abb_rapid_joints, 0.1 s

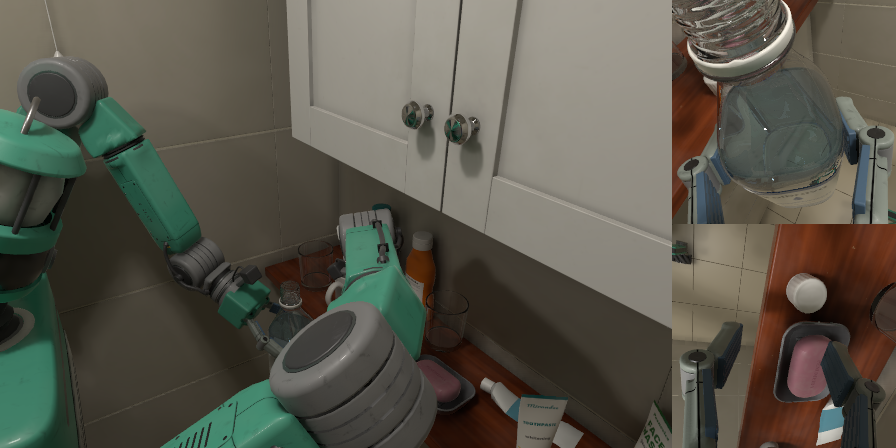R joints 125 17 64 88 -65 -70 -31, 563 -80 1227, 21 7 -98, 98 5 21, 62. L joints 157 -4 24 134 140 -39 12, 442 5 1215, 51 -72 -48, -81 -58 0, 69. Torso joints 440. Camera 171 -621 1764, 44 78 -44, 87 -49 0
T_ROB_R: MoveAbsJ [124.8,17.3,64.5,87.6,-64.7,-70.0,-31.4], vmax, fine, tool0;
T_ROB_R: g_MoveTo 61.8;
T_ROB_L: MoveAbsJ [157.2,-3.9,23.6,133.9,140.0,-39.2,11.7], vmax, fine, tool0;
T_ROB_L: g_MoveTo 68.9;
Set_torso [439.9];

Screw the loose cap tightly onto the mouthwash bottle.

T_ROB_R: MoveAbsJ [119.2,8.9,65.3,72.0,-59.9,-77.8,-42.4], vmax, fine, tool0;
T_ROB_L: MoveAbsJ [152.0,-4.5,26.1,132.6,133.3,-41.7,9.3], vmax, fine, tool0;
T_ROB_L: g_MoveTo 66.9;
